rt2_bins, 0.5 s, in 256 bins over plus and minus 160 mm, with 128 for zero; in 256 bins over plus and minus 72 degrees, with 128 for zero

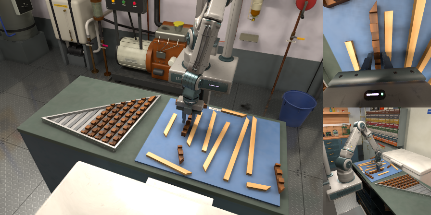R 469 73 36, 0 0 -100, 0 100 0, 30. Base. Camera 1286 243 791, -73 -27 -63, -35 94 0

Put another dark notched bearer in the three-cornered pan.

0 128 128 128 128 128 128 255 128 128 128
